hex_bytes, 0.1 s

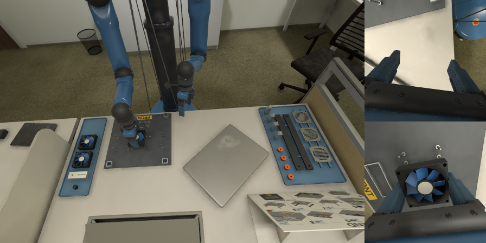R -277 780 440, 1 100 1, 3 0 -100, 79. L -27 735 590, -4 99 -16, 35 16 92, 94. Base. Camera 1598, -5 83 56, 100 6 0

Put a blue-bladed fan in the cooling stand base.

7FF80C86B800800800438800800800800800800000800800800
